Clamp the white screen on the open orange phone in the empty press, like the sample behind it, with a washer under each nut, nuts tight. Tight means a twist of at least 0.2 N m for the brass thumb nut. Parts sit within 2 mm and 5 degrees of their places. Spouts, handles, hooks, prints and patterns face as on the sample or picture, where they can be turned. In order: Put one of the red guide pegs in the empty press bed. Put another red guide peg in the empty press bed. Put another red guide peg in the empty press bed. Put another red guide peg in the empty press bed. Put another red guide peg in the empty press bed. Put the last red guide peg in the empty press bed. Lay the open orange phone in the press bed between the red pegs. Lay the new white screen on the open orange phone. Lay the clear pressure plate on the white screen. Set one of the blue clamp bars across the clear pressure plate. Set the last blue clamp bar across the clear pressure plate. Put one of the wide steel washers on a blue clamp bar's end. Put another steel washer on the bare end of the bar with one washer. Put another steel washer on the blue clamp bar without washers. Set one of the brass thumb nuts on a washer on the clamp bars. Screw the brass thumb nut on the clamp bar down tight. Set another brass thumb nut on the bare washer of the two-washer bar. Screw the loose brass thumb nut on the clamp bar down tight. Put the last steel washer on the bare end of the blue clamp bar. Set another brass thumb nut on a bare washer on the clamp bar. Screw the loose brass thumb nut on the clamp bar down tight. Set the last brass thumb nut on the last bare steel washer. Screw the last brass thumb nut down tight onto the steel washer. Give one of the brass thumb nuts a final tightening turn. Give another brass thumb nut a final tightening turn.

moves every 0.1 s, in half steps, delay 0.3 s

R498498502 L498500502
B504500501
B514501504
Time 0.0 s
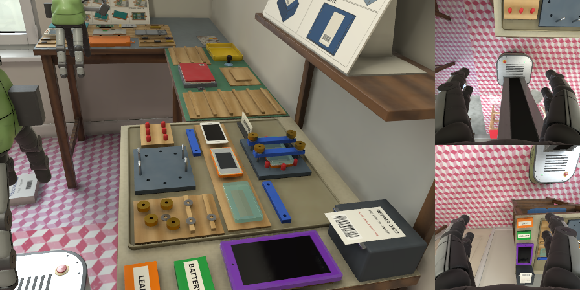C531 R450567319500600500481500598126t518426647i518574647m482574647r482426647e395527368 L416579467500600500519500402126t518574647i518426647m482426647r482574647e345538485

B523503506
B525503506
B516502504
hold
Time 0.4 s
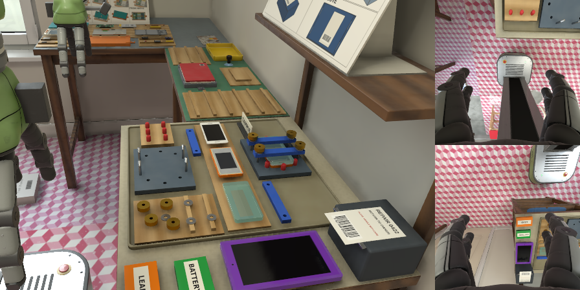C531 R452566320501600500480500598126t518426647i518574647m482574647r482426647e397527368 L418578468500600500520500402126t518574647i518426647m482426647r482574647e346538485

hold
hold
hold
hold
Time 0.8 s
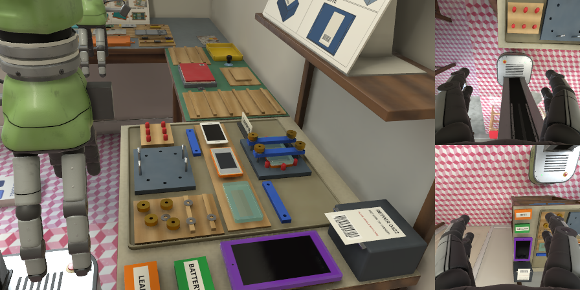C531 R462567324499600500479500598126t518426647i518574647m482574647r482426647e404527371 L426579472499600500521500402126t518574647i518426647m482426647r482574647e352538488

hold
hold
hold
hold
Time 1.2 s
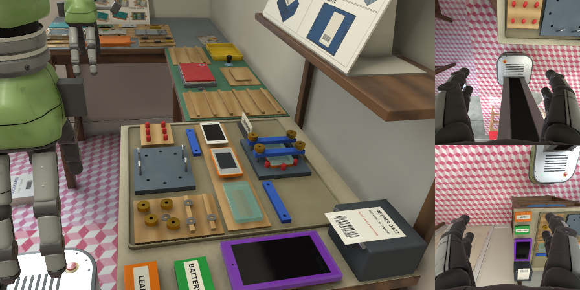C531 R458566323500600500479500598126t518426647i518574647m482574647r482426647e404527371 L423578471500600500521500402126t518574647i518426647m482426647r482574647e352538487

hold
R505498507 L505498497500492500500t500495500i500505500m500505500r500495500
R526498520 L523498491500482500500t500490500i500510500m500510500r500490500
R559500538 L557498482500466500500t500488500i500512500m500512500r500488500
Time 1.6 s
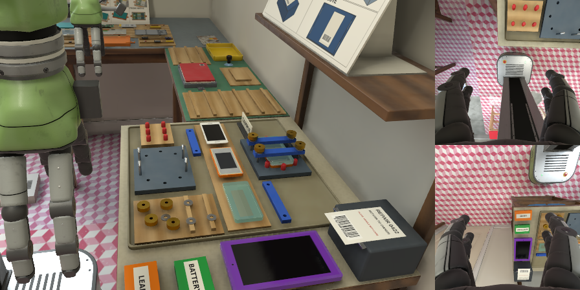C531 R460567323500600500479500598126t518426647i518574647m482574647r482426647e405527371 L425579471500600500521500402126t518574647i518426647m482426647r482574647e352538487

R584502554 L586500473500450500500t500490500i500511500m500511500r500489500e583504481
R601502562 L603500468500438498500t500493500i500511500m500511500r500489500e598492477
R602502564e558490504 L604498466500434498500t500495500i500511500m500511500r500489500e598490475
R598500564e534486503 L602496465498434498500t500495500i500511500m500511500r500489500e601494473
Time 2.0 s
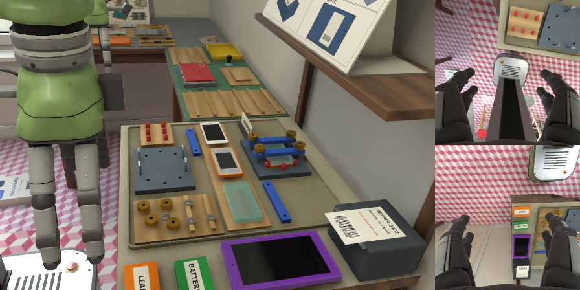C531 R468566328500600500479500598126t518426647i518574647m482574647r482426647e407527371 L432578468499600500537500407109t518563647i518437647m482437647r482563647e358538486

R594498563 L600494465498434498500t500494500i500511500m500511500r500489500
R594498563 L597496467499434496500t500493500i500511500m500511500r500489500
R593498561 L593496468501438496500t500492500i500511500m500511500r500489500
R568500546501500496500 L570498477500454498500t500491500i500512500m500512500r500488500
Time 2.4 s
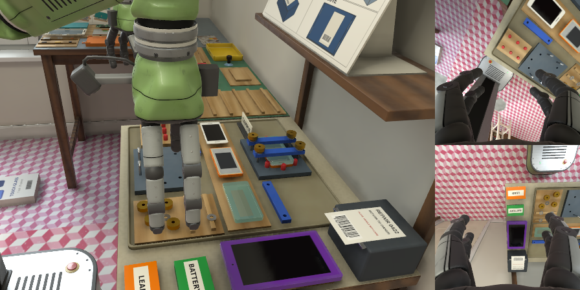C531 R489567341499600500479500598126t518426647i518574647m482574647r482426647e419525372 L454579461499600500575501434088t518555647i518450647m482450647r482550647e379537481

R541498528 L540496487498472498500t500491500i500512500m500512500r500488500
R514496514 L513498496t500491500i500512500m500512500r500488500
R499494506 Lt500491500i500512500m500512500r500488500
L494498503t500488500i500513500m500513500r500487500
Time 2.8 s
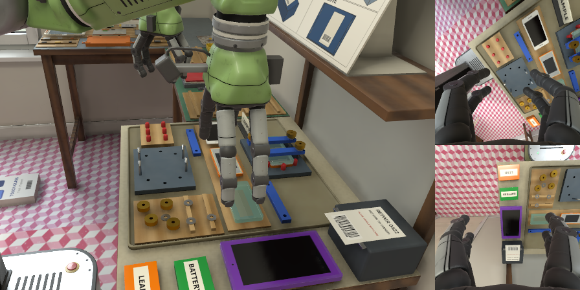C531 R506568351499600500479500598126t518426647i518574647m482574647r482426647e433523373 L471578455499600501594501466065t518545647i518464647m482464647r482536647e398536475

Lt500488500i500506500m500506500r500494500
Lt500487500i500505500m500505500r500495500
Lt500494499i500502499m500502499r500498499
Lt500493497i500514495m500514495r500486495
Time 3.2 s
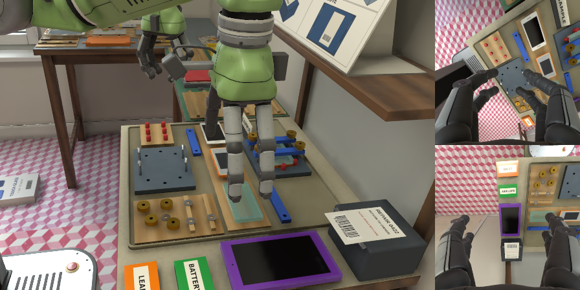C531 R507567353500600500479500598126t518426647i518574647m482574647r482426647e434523374 L471578455500600500595500469038t518532647i518478647m482478647r482522647e400536475

L497500504t500497500i500501500m500501500r500499500
Lt500496500i500505499m500505499r500495499
Lt500487496i500515494m500515494r500485494
Lt500498500i500496501m500496501r500504501
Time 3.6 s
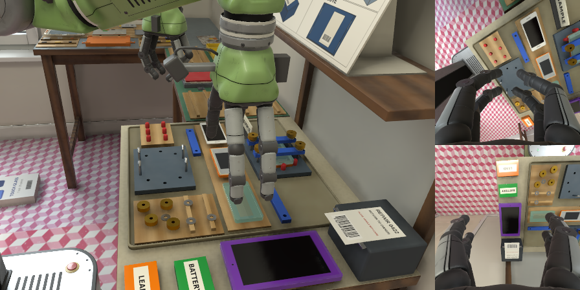C531 R507568352500600500479500598126t518426647i518574647m482574647r482426647e435523373 L472578455500600500595500469019t518521645i518486645m482486645r482514645e400536475

hold
R498502502e506510499 L500502502t500506503i500488504r500511504
R498512502e504520499 L498512502
R498526502e504530501 L498526502
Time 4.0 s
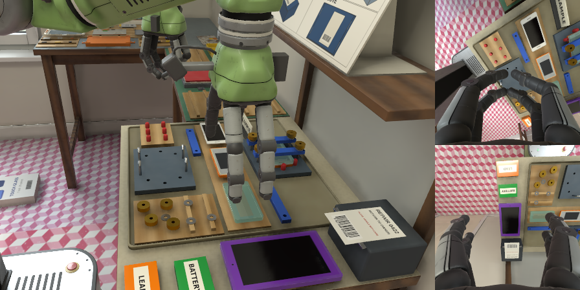C531 R507567352501600500479500598126t518426647i518574647m482574647r482426647e434523373 L472578455500600500595500469008t518514645i518490644m482490644r482510644e400537475

R498538502e504540501 L498540502e500536500
R496550501e504552501 L498552502e502548500
R496558501e502558500 L496560501e500556500
R498558502e502556500 L498558500e500556500
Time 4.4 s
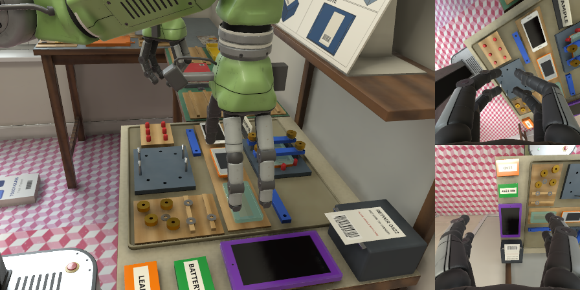C531 R507573352500600500479500598126t518426647i518574647m482574647r482426647e435529373 L472583455500600500595500469021t518519647i518482646m482482646r482518647e400542475

R498552502e502552500 L498552502e502552500
R498548502e502548500 L498548502e502550500
R496546501e502548500 L498546502e502548500
R496546501e502548500 L498546502e502548498
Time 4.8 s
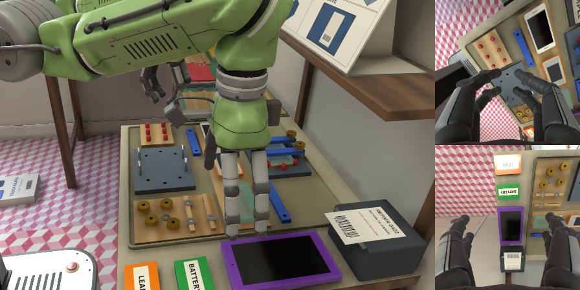C531 R507584352500600500479500598126t518426647i518574647m482574647r482426647e435538373 L472594455500600500595500469021t518519647i518482646m482482646r482518647e400550475

R498544502e504546501 L498544502e502546500
R498542502e504544501 L498544502e502546500
R498534502e504540501 L498536502e502542498
R498524502e504532501 L498526502e504532499
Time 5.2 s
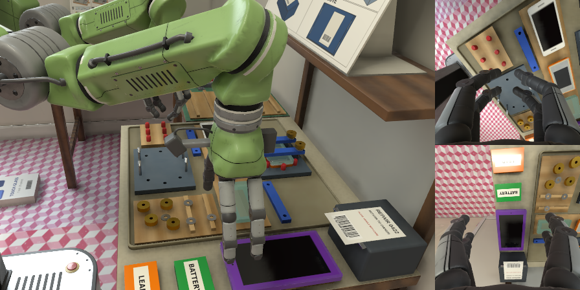C531 R507594352500600500479500598126t518426647i518574647m482574647r482426647e434548373 L472604455500600500595500469021t518519647i518482646m482482646r482518647e400561475

R498510502
hold
hold
hold
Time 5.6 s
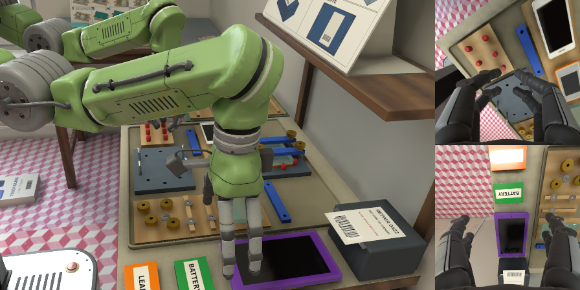C531 R507600352500600500479500598126t518426647i518574647m482574647r482426647e435556373 L472611455500600500595500469021t518519647i518482646m482482646r482518647e400569475

hold
hold
L500502500500498500500
hold
L500502500
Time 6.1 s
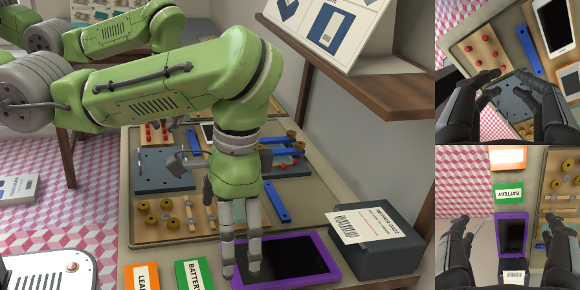C531 R507601353500600500479500598126t518426647i518574647m482574647r482426647e435557373 L472611455500600500595500469021t518519647i518482646m482482646r482518647e400569475

hold
hold
L498498502
hold
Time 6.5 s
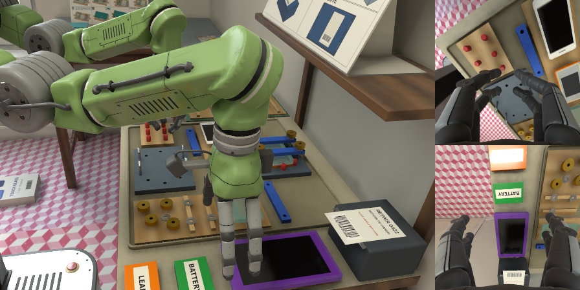C531 R507601352500600500479500598126t518426647i518574647m482574647r482426647e435557373 L472612455500600500595500469021t518519647i518482646m482482646r482518647e400569475

hold
hold
L496498501
L494496501
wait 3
L492502501
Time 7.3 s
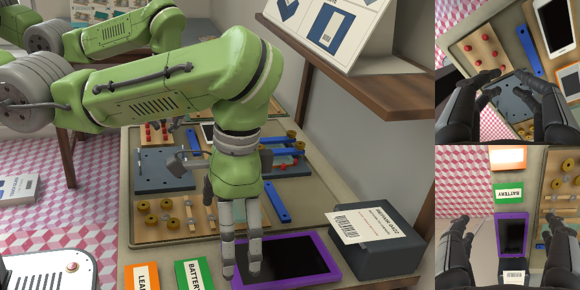C531 R507601352500600500479500598126t518426647i518574647m482574647r482426647e435557373 L472611455500600500595500469021t518519647i518482646m482482646r482518647e400569475

L486502500
L484502498500502500500
L484502498
L490508501
L494516501
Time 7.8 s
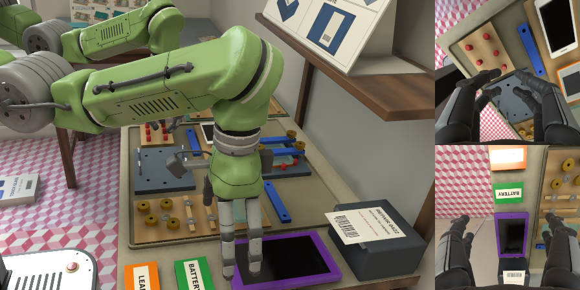C531 R507601352500600500479500598126t518426647i518574647m482574647r482426647e435557373 L471612455500600500595500469021t518519647i518482646m482482646r482518647e399570475

L498526502
L498530502
L498532502
L498530502t500497500i500502500m500502500r500497500
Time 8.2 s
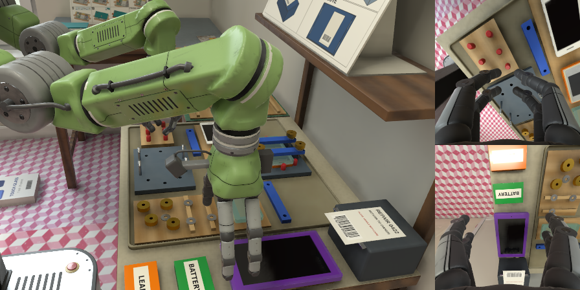C531 R507601352501600500479500598126t518426647i518574647m482574647r482426647e435557373 L469614454500600500595500469021t518519647i518482646m482482646r482518647e397571475

L498524502t500498499i500502499m500502499r500497499
L498514502t500493497i500510496m500510496r500489496
Lt500497500i500503500m500503500r500498500
Lt500495499i500506498m500506498r500493498
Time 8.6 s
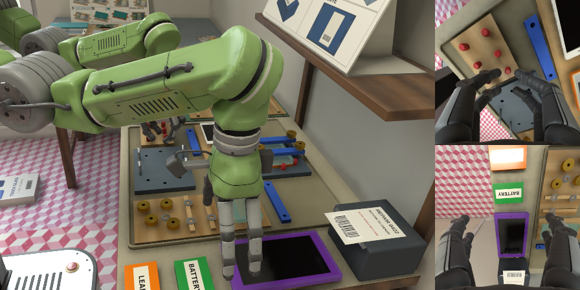C531 R507601352500600500479500598126t518426647i518574647m482574647r482426647e435557373 L469620454500600500595500469020t518518647i518482646m482482646r482518647e397574475

Lt500491496i500513495m500512495r500487494
Lt500486494i500520491m500519491r500480490
Lr500485492
Lt500486494i500519491m500514493r500486493
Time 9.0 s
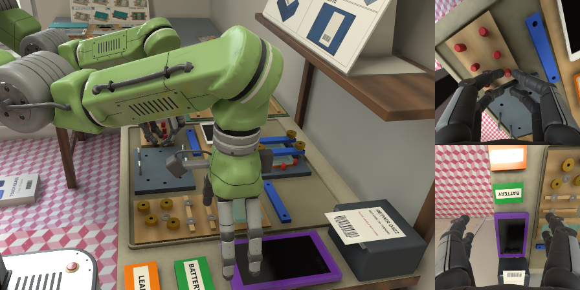C531 R507601352500600500479500598126t518426647i518574647m482574647r482426647e435557373 L469622455500600500595500469010t518513646i518487645m482487645r482512645e396575475

Lm500514494
Li500519491
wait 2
L498476500
L499456494
L502464470
